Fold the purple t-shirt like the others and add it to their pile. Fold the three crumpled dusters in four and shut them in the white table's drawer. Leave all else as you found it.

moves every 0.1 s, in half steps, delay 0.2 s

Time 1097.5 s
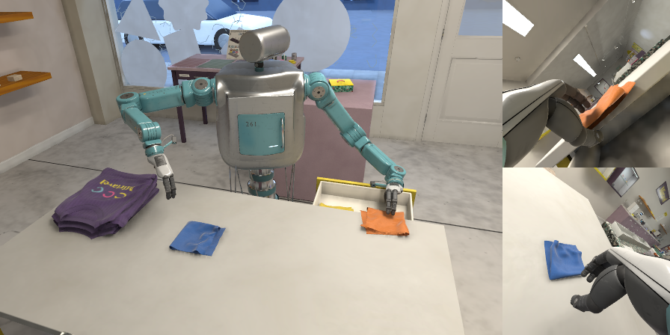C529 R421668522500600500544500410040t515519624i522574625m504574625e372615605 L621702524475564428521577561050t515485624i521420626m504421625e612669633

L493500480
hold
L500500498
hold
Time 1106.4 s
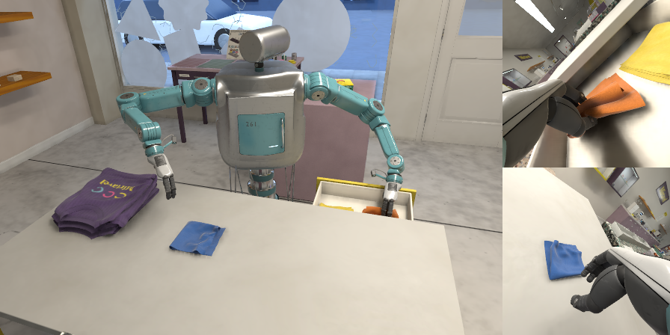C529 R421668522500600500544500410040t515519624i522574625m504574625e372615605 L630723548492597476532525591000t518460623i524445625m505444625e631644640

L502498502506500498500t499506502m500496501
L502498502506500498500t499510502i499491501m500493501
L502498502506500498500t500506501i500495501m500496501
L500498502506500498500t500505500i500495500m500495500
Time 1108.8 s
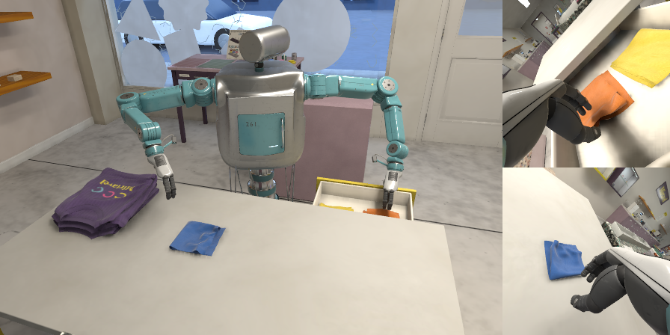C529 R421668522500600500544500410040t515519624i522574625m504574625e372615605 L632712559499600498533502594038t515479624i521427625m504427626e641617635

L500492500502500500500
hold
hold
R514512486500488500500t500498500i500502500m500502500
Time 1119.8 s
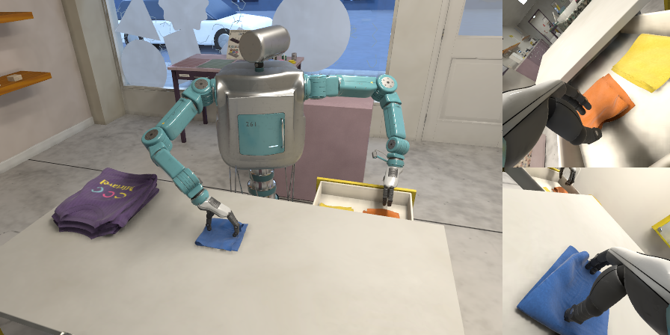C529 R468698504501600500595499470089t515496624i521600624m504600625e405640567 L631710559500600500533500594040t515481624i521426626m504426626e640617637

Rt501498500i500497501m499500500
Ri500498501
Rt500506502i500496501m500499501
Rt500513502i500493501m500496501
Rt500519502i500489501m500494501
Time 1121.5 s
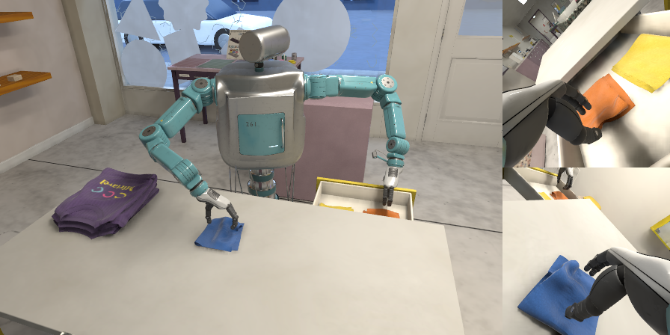C529 R468689504501600500595499470084t515497625i521596626m504596625e403637567 L631710559500600500533500594040t515481624i521426626m504426626e640617637

R500504506t500502500i500498500m500498500
R502506512t500503500m500499500
R501506516t500515501i500490501m500495500
R501506516t500503500i500496500
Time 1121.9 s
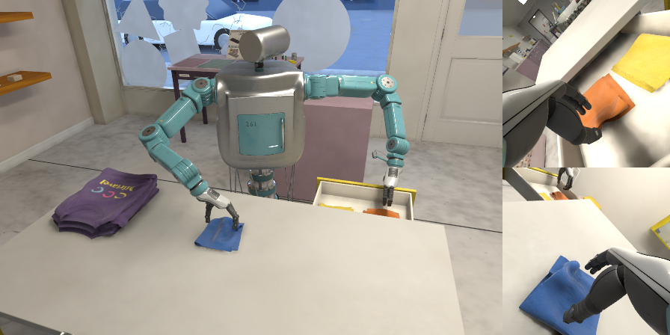C529 R468690505501600500595499470085t515497625i521596625m504597625e402637567 L631710559500600500533500594040t515481624i521426626m504426626e640617637

R500506514t500502500i500496500m500495500
R500506514t500500499i500498499m500495500
R500506514t500501499i500497500m500495500
R500506514t500502500i500496500m500495500
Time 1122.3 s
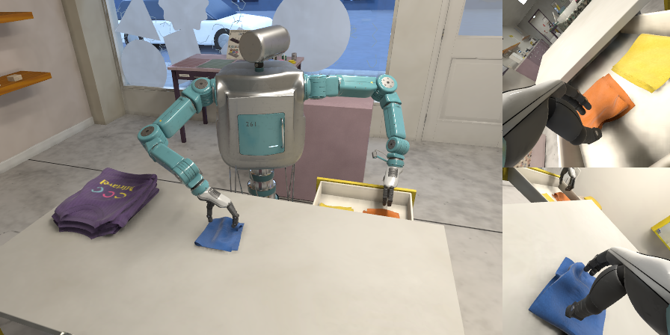C529 R468691508501600500595499470073t515503625i521590626m504592625e400638569 L631710559500600500533500594040t515481624i521426626m504426626e640617637

R500512508t500504500i500496500m500495500
R500516502t500508500i500495500m500498500
R500516500t501520499i500488500m500495500
R500514500t500501500i501500500m500499500
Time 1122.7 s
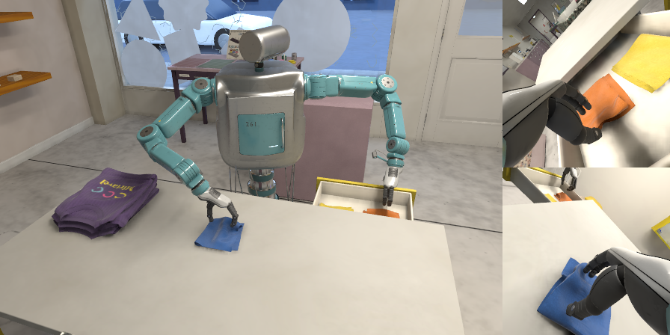C529 R468694510501600500595499470063t515507625i521585625m504586625e400639570 L631710559500600500533500594040t515481624i521426626m504426626e640617637

R500514500i500503500
R500514500
R500514500
R500514500t500497500i500503500m500502500
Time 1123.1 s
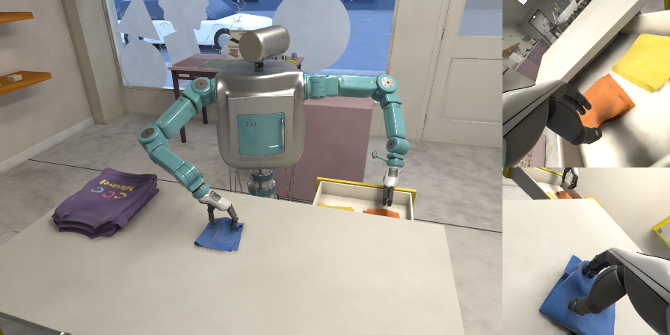C529 R468697510501600500595499470060t515510625i521584626m504585625e400640570 L631710559500600500533500594040t515481624i521426626m504426626e640617637

Rt500496500i500503500m500503500
R500504500i500503500m500504500
Ri500503500
Rt500496500i500504500m500505501
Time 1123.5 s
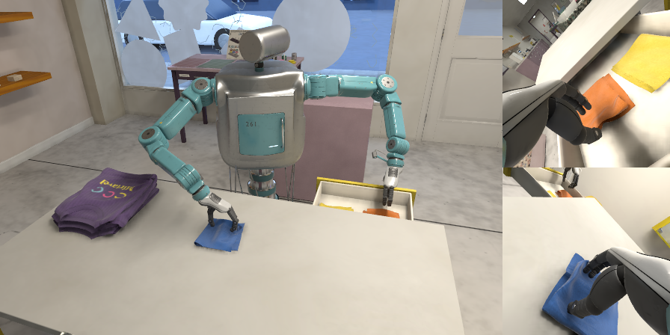C529 R468698510501600500595499470065t515507625i521587626m504586625e401641571 L631710559500600500533500594040t515481624i521426626m504426626e640617637

Rt500495499i500505499m500506500
R500504500t500495499i500505499
Rm500504500
Rt500494500i500505500m500505500
Rt500493500i500505500m500506500
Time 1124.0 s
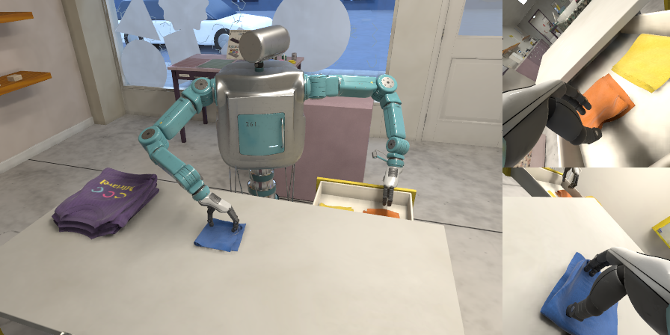C529 R468698510501600499595499470074t515503624i521592625m504591625e401641571 L631710559500600500533500594040t515481624i521426626m504426626e640617637

hold
Rm500504500
R500502500t501493499i501504500m500503500
hold
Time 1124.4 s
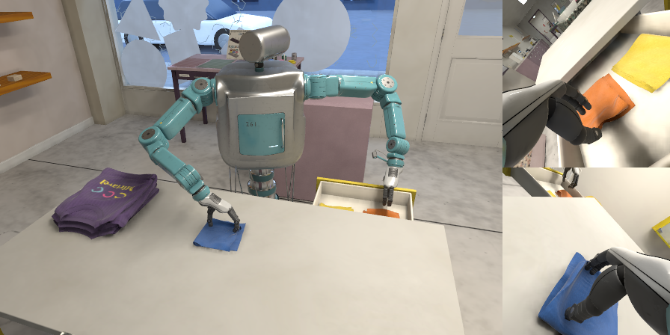C529 R468698510501600500595499470082t515499624i521596625m504597625e401641571 L631710559500600500533500594040t515481624i521426626m504426626e640617637

Rt501492499i501505500
Rt500490499i500507500m500505501
Ri500507499
Rt500490498m500504500
R500502500502500502500t500499500i500502500
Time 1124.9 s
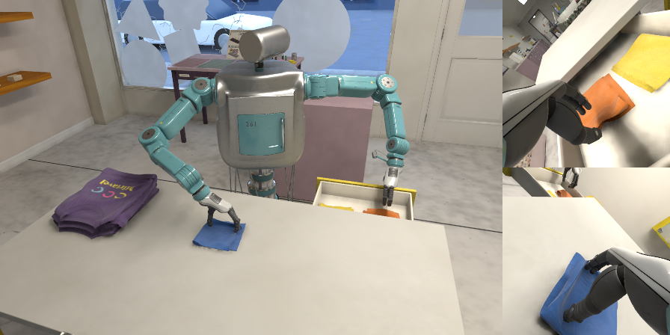C529 R468698510501600500595499470095t515491624i521601626m504601626e401641570 L631710559500600500533500594040t515481624i521426626m504426626e640617637

R502500500504500508500t500514503i500493502m500496500
R504496500504500514500t500527504i499485503m500491500
R504496500505500516500t501537502i499477503m500487501
R502496500505500516500
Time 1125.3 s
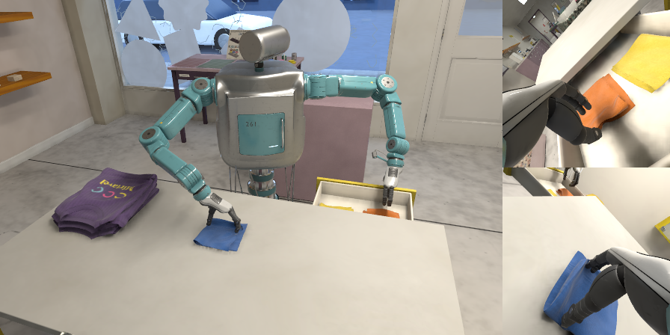C529 R468697510496600501595504470083t515500626i521597627m504599625e402640569 L631710559500600500533500594040t515481624i521426626m504426626e641617637

R498500498504500512500t500510499i500490500m500496500
Rt500509495i500483495m500482498
Rt500504496i500488496m500485498
Rt500507497i500487497m500482499
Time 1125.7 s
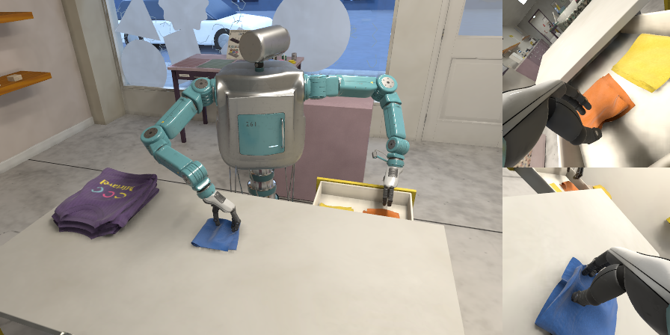C529 R468697510489599504595511470042t516526626i520578627m504586626e404638566 L631710559500600500533500594040t515481624i521426626m504426626e640617637

Rt500501500i501496500m500492500
Rt499498501i501499500
hold
Rm500499500
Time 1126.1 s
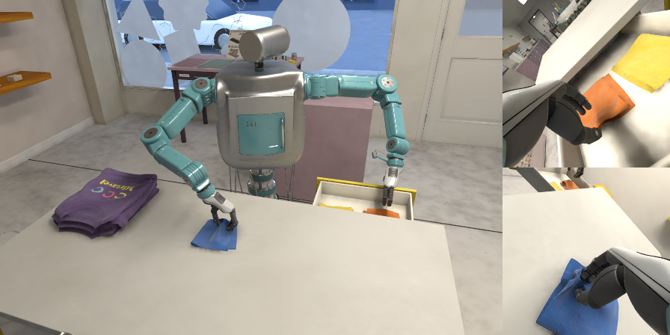C529 R468697510489599504595512470025t516529624i521567625m504570625e404638566 L631710559500600500533500594040t515481624i521426626m504426626e640617637

Rt500498500
hold
R500498500t500495501i500504501m500503501
Rt500482503i500517503m500516502
R498486504498500498500t500472502i500526502m500526502e490488502
R494472506498500494500t500471500i500526500m500529500
R490462508498500490500t500479498i500519498
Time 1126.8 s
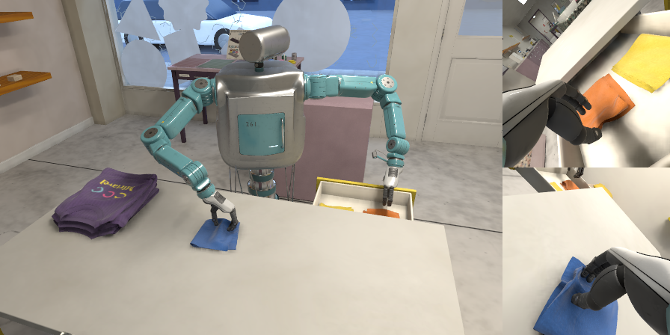C529 R468696510489599503595511470056t515512626i521583627m504583627e403637566 L631710559500600500533500594040t515481624i521426626m504426626e640617637

R490458508496500488500i500511498m500509498
R490458508496500490500i500504499
R490460510496500490500
R494470506498500492500
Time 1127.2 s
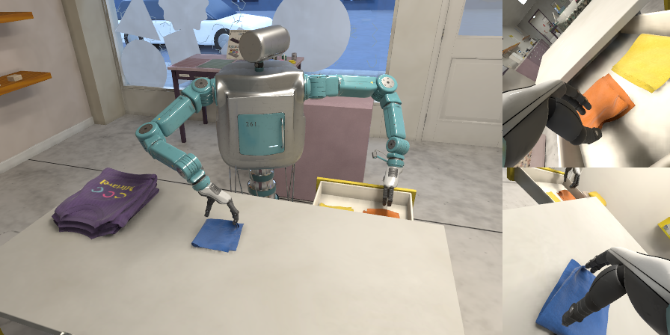C529 R466688511496600501595504470095t515492624i522602625m504602626e399635569 L631710559500600500533500594040t515481624i521426626m504426626e640617637

R496488502
hold
R500500500
Rt500501500m500499500
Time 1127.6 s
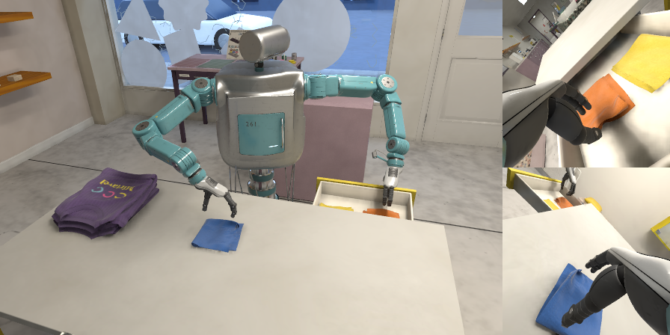C529 R465683512500600500595500470096t515491624i521602625m504602625e396634571 L631710559500600500533500594040t515481624i521426626m504426626e641617637

R502500500500498498500t500503500i500499500
R502504496t500511502i499494501m500496500
R502506494500498498500t500503500i500498500m500497500
R504506496500498498500t500503500i500496500m500495500
R504504496498498498500t500501499m500495500
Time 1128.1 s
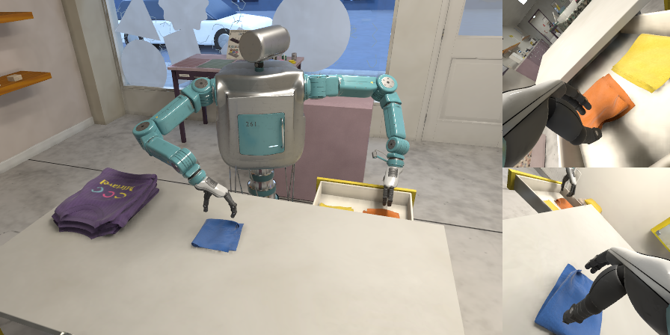C529 R466684512501600500596499471085t515498625i521598626m504599625e396634571 L631710559500600500533500594040t515481624i521426626m504426626e640617637

R504504496498498498500t500503499i500496499m500495500
R504504496500498496500t500504500i500497500m500495501
R504504496500498496500t500505500i500496500m500495500
R502504494t500506500i500495500m500495500
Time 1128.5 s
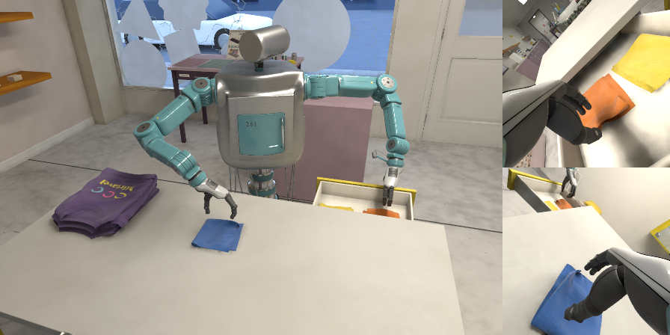C529 R467685511503600499596497473078t515501624i521594625m504593625e397635571 L631710559500600500533500594040t515481624i521426626m504426626e640617637

R502504494498498498500m500495500
R504504494t500505500i500492500m500495500
R504504496500498498500t500505500i500495500m500495500
R502504496500498496500t500505500i500491500m500495500
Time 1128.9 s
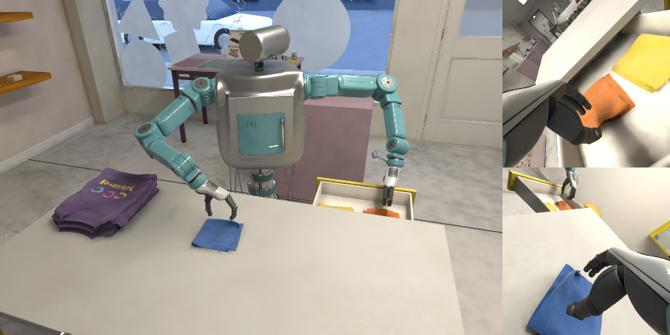C529 R467686510505600499596495474068t515506624i521589625m504588625e398636570 L631710559500600500533500594040t515481624i521426626m504426626e640617637

R502506494t500505500i500495500m500495500
R504506494498498498500t500505500i500495500m500495500
R504504496498498498500t500505500i500495500m500494500
R504504496500498498500t500509500i500495500m500495500
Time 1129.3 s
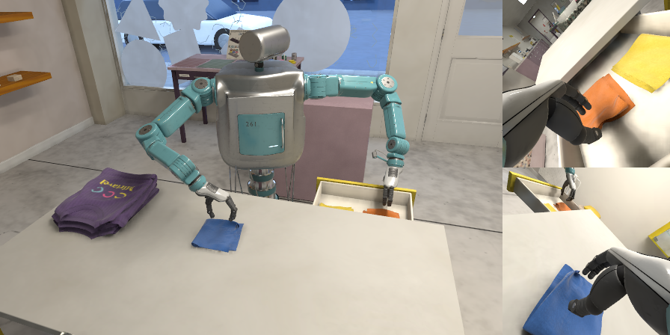C529 R468687508507600499597493475053t515512624i521580625m504581625e399637570 L631710559500600500533500594040t515481624i521426626m504426626e640617637

R504504496500498498500t500504500i500495500m500494500
R504506496498498496500t500508500i500495500m500495500
R502506494498498496500t500504500i500494500m500494500
R502504494t500509500i500495500m500495500
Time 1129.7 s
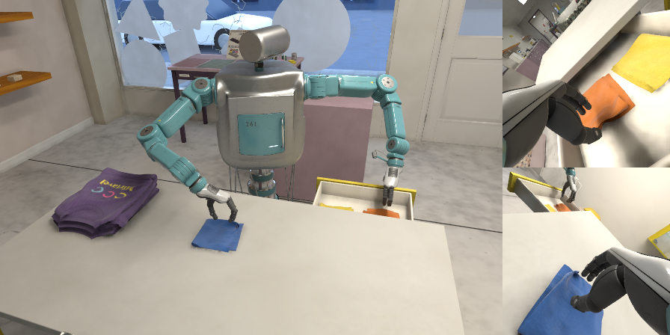C529 R469687508509600498597491477041t515519624i521575626m504575625e400638569 L631710559500600500533500594040t515481624i521426626m504426626e640617637

R504504496500498498500t500504500i500494500m500494500
R504504496500498498500t500508500i500494500m500495500
R502504494500498498500t500504500i500494500m500494500
R502504494498498498500t500509500i500494500m500495500
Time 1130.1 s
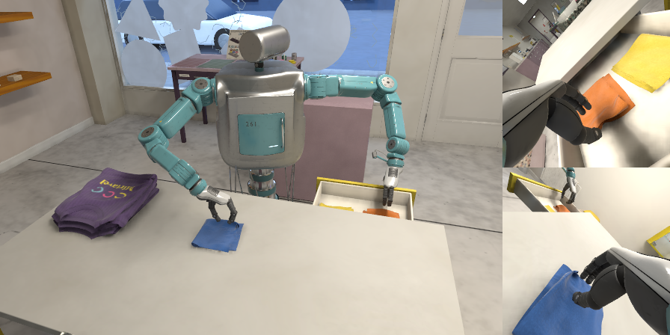C529 R470689507511599498597489478026t515526624i521567626m504567625e401639569 L631710559500600500533500594040t515481624i521426626m504426626e641617637

R504504496498498496500t500504500i500494500m500495500
R504504496t500504500i500494500m500495500
R504506496500498498500t500504500i500494500m500495500
R502504496500498498500i500494500m500495500
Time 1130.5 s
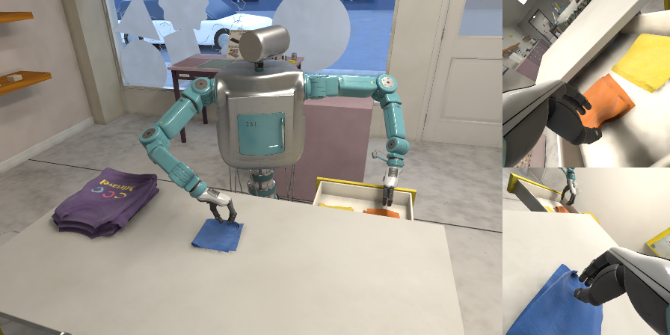C529 R471689505513599497597487480013t516533625i521560626m504561626e403640569 L631710559500600500533500594040t515481624i521426626m504426626e640617637

Rt499505500i500494500m500495500
R500500500t499505500i500494500m500494500
Rt500505500m500494500
Rt500505500
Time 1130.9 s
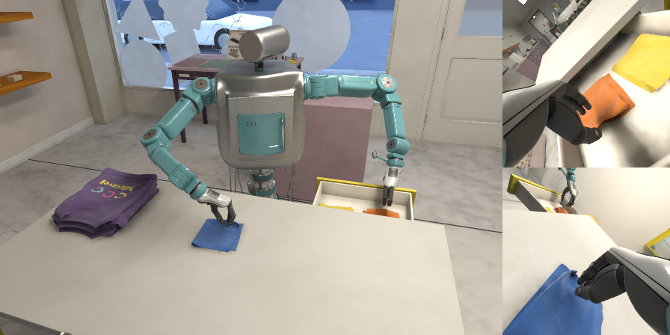C529 R471690505514599497597486481003t515537625i521554626m504556626e403641568 L631710559500600500533500594040t515481624i521426626m504426626e641617637

R500508498t501510497i499492497m500496498
R502518498t502518493i499487495m500494497
R502522498i499488495
R502522496t502512495i499491496m500497498
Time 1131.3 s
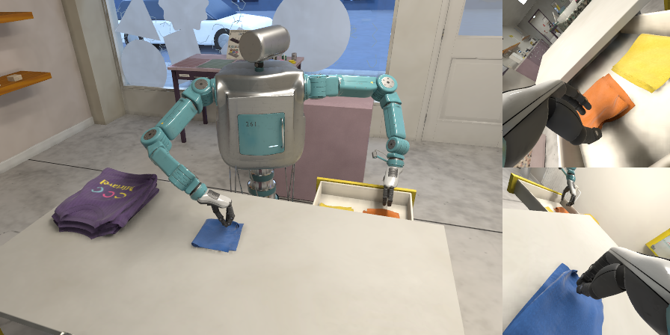C529 R471692505514599498597486481000t515543624i521551626m504550625e404641568 L631710559500600500533500594040t515481624i521426626m504426626e640617637

R502520498t501503499i499497498m500500499
R502516500t501501499i499498499m500501500
R500512500i500498499
R500510500m500499500
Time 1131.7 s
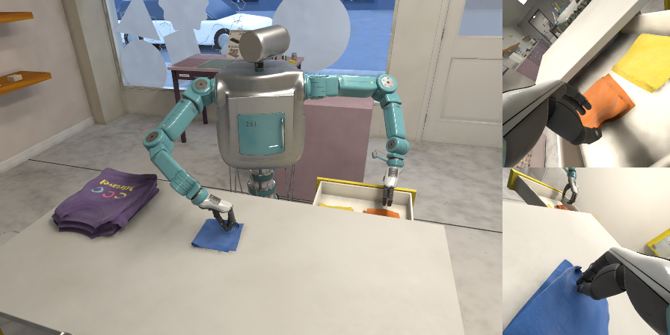C529 R472696504514599498597486481000t514543624i522551625m504550624e405643568 L631710559500600500533500594040t515481624i521426626m504426626e640617637

R500510500t501509497i499490497m500497499
R500508498t503522491i498482493m501493497
R500506498t505532482i496475487m501490494
R500504500t506531483i497475487
